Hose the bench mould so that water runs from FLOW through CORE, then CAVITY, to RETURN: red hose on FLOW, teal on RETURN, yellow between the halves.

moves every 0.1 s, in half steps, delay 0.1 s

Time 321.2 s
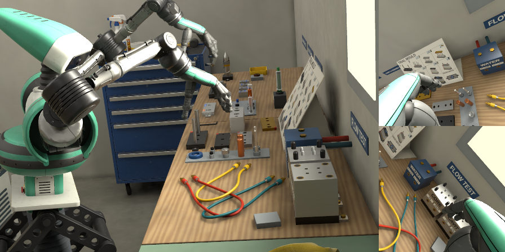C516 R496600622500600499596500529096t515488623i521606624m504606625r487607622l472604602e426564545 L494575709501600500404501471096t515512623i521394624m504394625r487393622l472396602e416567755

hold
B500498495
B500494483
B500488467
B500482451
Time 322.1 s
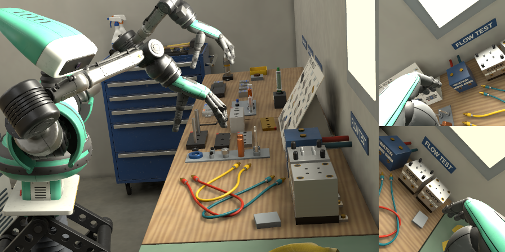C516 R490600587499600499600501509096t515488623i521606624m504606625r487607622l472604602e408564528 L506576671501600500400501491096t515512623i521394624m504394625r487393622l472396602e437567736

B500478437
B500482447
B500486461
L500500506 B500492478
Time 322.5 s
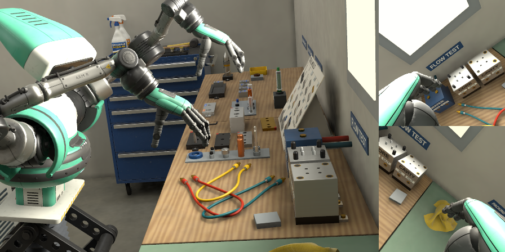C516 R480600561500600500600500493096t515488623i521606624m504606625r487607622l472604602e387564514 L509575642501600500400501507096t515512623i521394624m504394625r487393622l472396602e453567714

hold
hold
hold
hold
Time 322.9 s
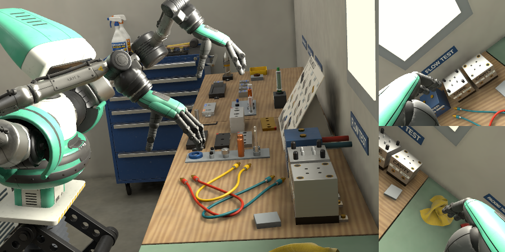C516 R477600555500600500599500489096t515488623i521606624m504606625r487607622l472604602e382564512 L509575635501600500401501511096t515512623i521394624m504394625r487393622l472396602e456567709

hold
hold
hold
hold
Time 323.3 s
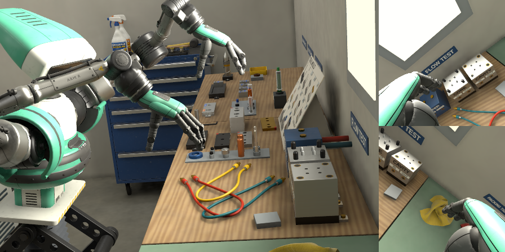C516 R477600555499600500599501489096t515488623i521606624m504606625r487607622l472604602e382564512 L509575635501600500401501511096t515512623i521394624m504394625r487393622l472396602e456567709

hold
hold
hold
Li499500500m500507500r500502500
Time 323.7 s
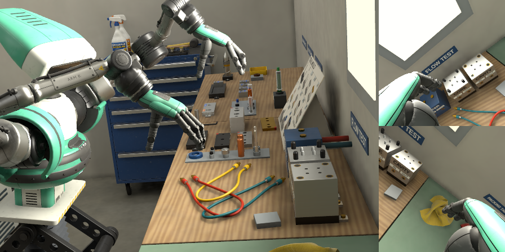C516 R477600555499600499599501489096t515488623i521606624m504606625r487607622l472604602e382564512 L509575636501600500401501511096t515512623i521394624m504394625r487393622l472396602e456567709

Li497500500m500533494r500520501l501508504
Li495500500m501556473r501552487l503537506
Li495500500m502552456r502563457l507561486
Lm502529460r502544447l506555457
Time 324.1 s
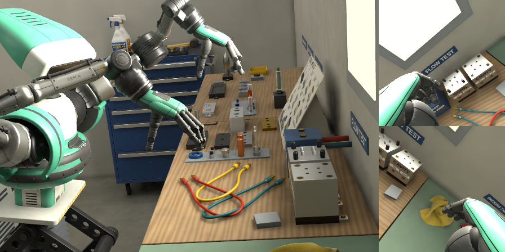C516 R477600555499600499599501489096t515488623i521606624m504606625r487607622l472604602e382564512 L509575636501600500401501511080t515512623i517395624m505439611r488430617l473419609e456567709

Lm501509477r502516459l505528452
Lm501503492r501502486l501504471
Lm500501494r500500498l500499491
Lm500500496r500500498l500500498
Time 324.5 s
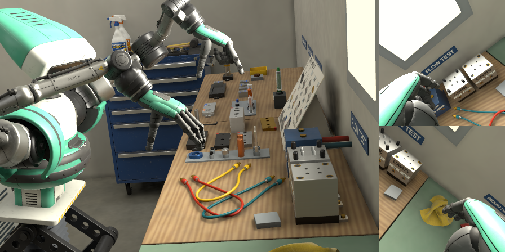C516 R477600555499600499599501489096t515488623i521606624m504606625r487607622l472604602e382564512 L509575636501600500401501511071t515512623i515395624m506457578r490461569l479461562e456567709

Lr500500498l500500498
Lr500500498l500500499
L500502500t500497501i500508502r500499498
L504516504504504499500t500492502i500514502
L511536509507508499500t500489501i500516497
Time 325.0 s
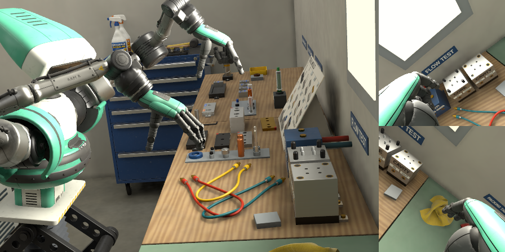C516 R477600555499600499599501489096t515488623i521606624m504606625r487607622l472604602e382564512 L509575636501600500401501511070t515512623i515396624m506457574r490460567l479461560e456567709

L521560516511512497500t500488501i500512494
L525580520514516495500t500490498i500510487
L531598523518520493500t500491493i501511485
L534606526520522495500t500489487i501511489e502544531
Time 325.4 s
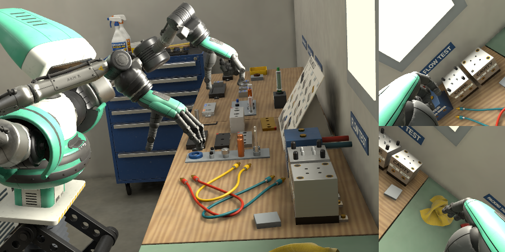C516 R477600555499600499599500489096t515488623i521606624m504606625r487607622l472604602e382564512 L513587639504600507402502519047t515498625i515415619m506457574r490460566l479461560e457572713

L535612527521522493500t500489484i501510495e500540531
L535612527520522492500t501490488i501509499e500542525
L535614527521522493500t501489494i501511500e500542523
L535614527521522493500t501490498i501505500
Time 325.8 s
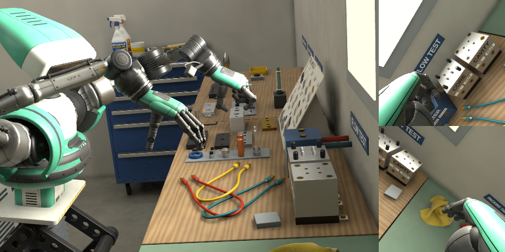C516 R477600555499600499599500489096t515488623i521606624m504606625r487607622l472604602e382564512 L520609644511597521406503534026t516484609i517429608m506457574r490460566l479461560e457581719

L532614527521524490500t501489499i501505500
L532612527520524489500t501492499
L532612527521526488500t500498500
L532610527521526488500t500499498i501507497m500500498r500500499l500500499e497538511
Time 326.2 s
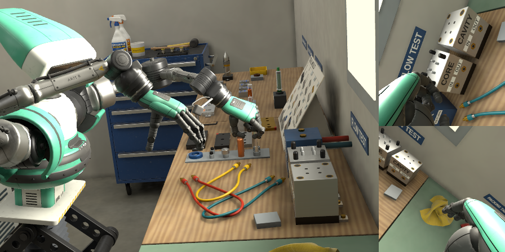C516 R477600555499600500599501489096t515488623i521606624m504606625r487607622l472604602e382564512 L528633651521592533413501550010t517472607i518436608m506457574r490460566l479461560e457590722

L529602525520526486500t500503500i499500500m500499500r500501500l501500500e497532508
L525588523517522486500t500499500i500501500r500501500e497530506
L520568517513516490500t500498501i499497501m500500501r500500501
L513546513509512492500r500499500
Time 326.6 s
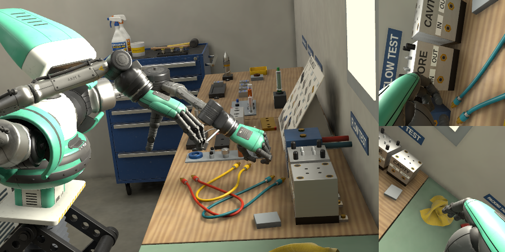C516 R477600555499600499599500489096t515488623i521606624m504606625r487607622l472604602e382564512 L535654656535584541424500564010t517472606i518438608m506456574r490460566l479461559e457598724

L506524506504508496500
Li500499500
L500500500
hold
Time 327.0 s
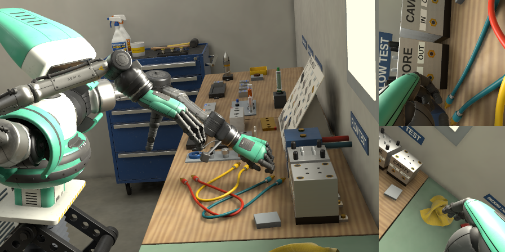C516 R477600555499600499599501489096t515488623i521606624m504606625r487607622l472604602e382564512 L537660658541581543428500569008t517470607i518437608m506457574r490460566l479461560e457601724

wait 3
L506520509496498493500
L507538516490498487500
L505546517490500487500
L504536510492500491500
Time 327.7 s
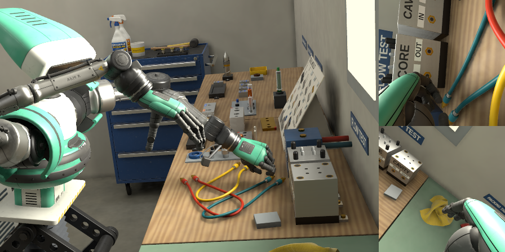C516 R477600555499600499599500489096t515488623i521606624m504606625r487607622l472604602e382564512 L538663659542580542427503568008t517470607i518436608m506457574r490460566l479461560e456603725

L503530506496500496500
L501526501
L500516500
hold
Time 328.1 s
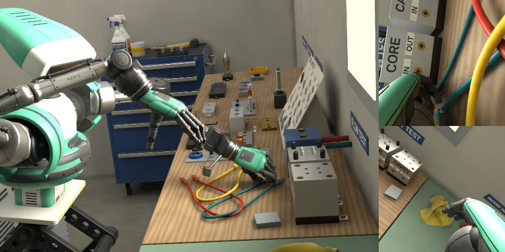C516 R477600555499600499599500489096t515488623i521606624m504606625r487607622l472604602e382564512 L539671660547580538427511568008t517470607i518437608m506457574r490460566l479461560e455608726

Lt501500500
Lt501498500i500503500
Lt501496500i500505500
hold
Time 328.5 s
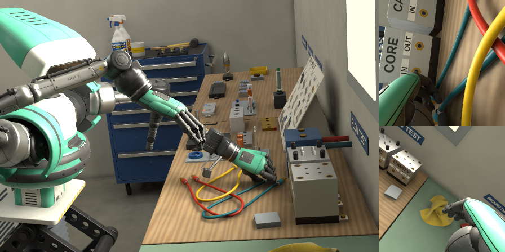C516 R477600555499600499599500489096t515488623i521606624m504606625r487607622l472604602e382564512 L539671660547580538427511568007t516469606i518437608m506457574r490460566l479461560e455608726

Li501505500
Li501505500
Lt501498501i500505500
Lt501502500i500501499
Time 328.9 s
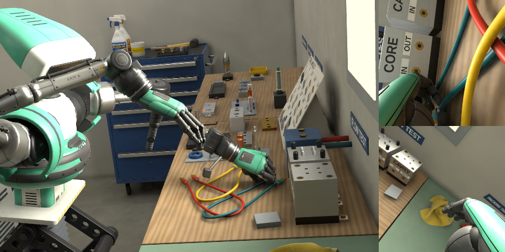C516 R477600555499600499599500489096t515488623i521606624m504606625r487607622l472604602e382564512 L539671660547580538428511568001t516466606i518442608m506457574r490460566l479461560e455608726

Lt502494497i502507496m500500499r500500498l500500499
Lt503486493i503513492m500500497r500500497l500500497
Lt503482490i503517489
Lm500500497r500500497l501500497
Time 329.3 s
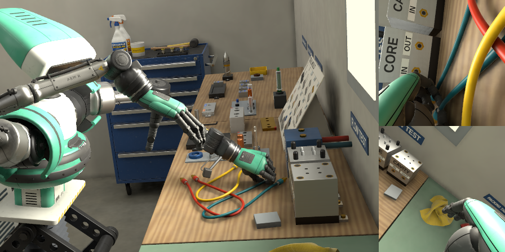C516 R477600555499600499599500489096t515488623i521606624m504606625r487607622l472604602e382564512 L539671660547580538427511568000t517465605i519444607m506457573r490460565l479461559e455608726

Lm500500497r500500497l501500497
Lt503483491m500500497
Lm500500497r500500497l500500498
Li503517489m500500497r500500497l500500498
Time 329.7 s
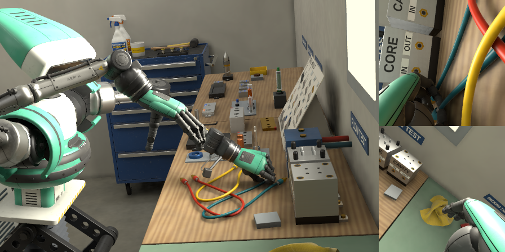C516 R477600555499600499599500489096t515488623i521606624m504606625r487607622l472604602e382564512 L539671660547580538427511568000t517464605i519444607m506457569r490460561l480461555e455608726

hold
Lm500500497r500499498l500499498
L499484501500502500500
L499462504500506500500e496474513
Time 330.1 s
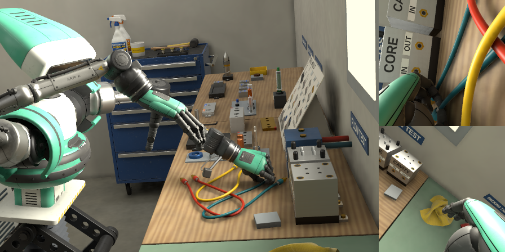C516 R477600555499600499599500489096t515488623i521606624m504606625r487607622l472604602e382564512 L539671660547580538427511568000t517464605i519444607m506457566r491460558l479461553e455608726

L501446513501522501500t502485492i503515491m500499498r499499498l500499499
L501446524504540504500t502490495i502511494
L500452531506550506500t502491496i502510495m500499498l500499499
L499460534504552504500t502489495i502512494m500499499r500499499l500499499
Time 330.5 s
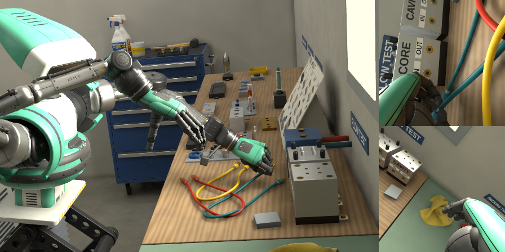C516 R477600555499600500599501489096t515488623i521606624m504606625r487607622l472604602e382564512 L539664662550580533435509575000t517464605i519445608m506456564r490459557l479459552e451602732

L502466531503550503500t502487493i502514492r500498499
L504468527504546501500t502484491i501516490
L504470524504540501500t502482489i501517488
L502472523503538503500i503518488
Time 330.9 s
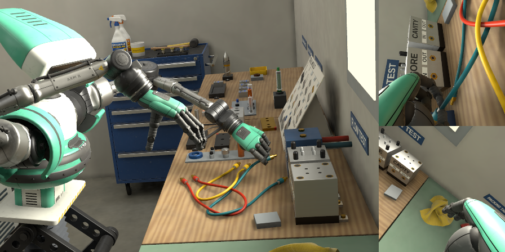C516 R477600555499600499599500489096t515488623i521606624m504606625r487607622l472604602e382564512 L539656668558580515469504595000t517464606i520445608m506455562r490457555l478458550e446593738

L501472524503542503500t503482489
L500472525504546501500t502486492i502514491
L501476521503540500500t502485492i503515491
L500482514501530501500t503483490i504516489
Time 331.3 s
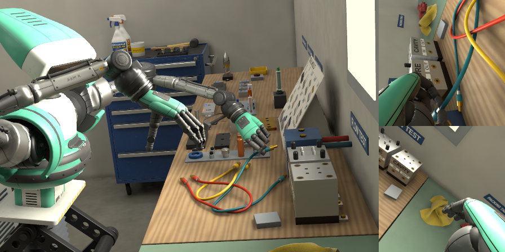C516 R477600555499600499599501489096t515488623i521606624m504606625r487607622l472604602e382564512 L540650673559581501497501600000t517464606i519445608m506455562r490457555l478458550e444596740

L500490506t502484491i502516490
Lt502483490i503516489
L500498500t503481489i504518488
hold
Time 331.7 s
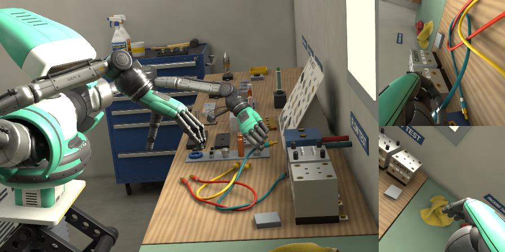C516 R477600555499600499599501489096t515488623i521606624m504606625r487607622l472604602e382564512 L540647674558581493510501599000t517464606i519445608m506455562r490457555l478458550e444598740

hold
hold
L500500500500502500500
hold
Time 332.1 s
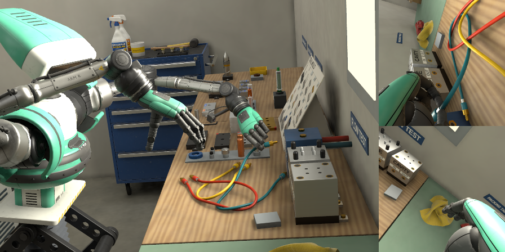C516 R477600555499600499599501489096t515488623i521606624m504606625r487607622l472604602e382564512 L540647674558581494510501599000t517464606i519445608m506455562r490457555l478458550e444597740

hold
hold
hold
hold
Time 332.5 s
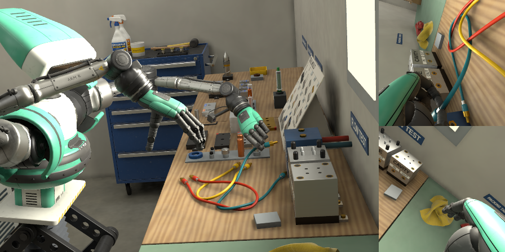C516 R477600555499600499599501489096t515488623i521606624m504606625r487607622l472604602e382564512 L540647674558581493511501599000t517464606i519445608m506455562r490457555l478458550e444598739

hold
hold
hold
hold
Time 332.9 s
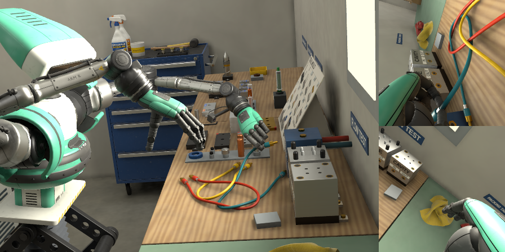C516 R477600555499600499599501489096t515488623i521606624m504606625r487607622l472604602e382564512 L540647674558581493511501599000t517464606i519445608m506455562r490457555l478458550e444598739

hold
hold
L501512501501500507500
L506526503501502513500
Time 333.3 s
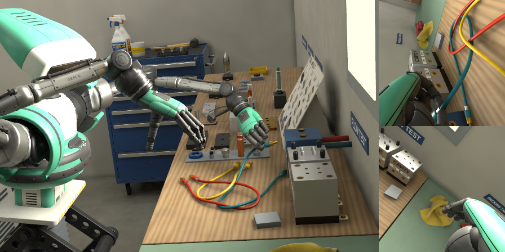C516 R477600555499600499599501489096t515488623i521606624m504606625r487607622l472604602e382564512 L540647674558581493511501599000t517464606i519445608m506455562r490457555l478458550e444598739

L508538503503504520500
L510542504504504521500
L510540502503504520500
L510532502501504516500
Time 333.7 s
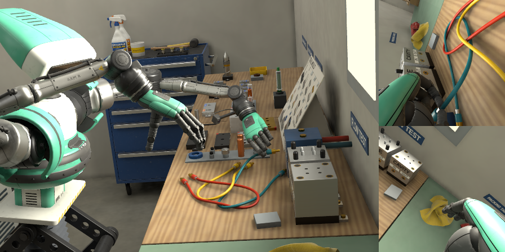C516 R477600555499600499599500489096t515488623i521606624m504606625r487607622l472604602e382564512 L541655675548588494513500599000t517464606i519445608m506455562r490457555l478458550e449600734

L510522499500502511500t502485492i503514491
L513512499t502490495i502510494
L509506497501500501500t502491496i502509495
hold
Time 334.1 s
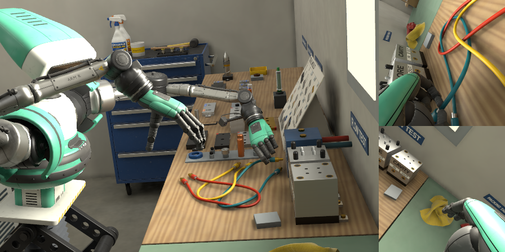C516 R477600555499600499599500489096t515488623i521606624m504606625r487607622l472604602e382564512 L543660675540591493515501599000t517464606i519445608m506455562r490457555l478458550e454603728

hold
L499498501500500500500
hold
L500498500
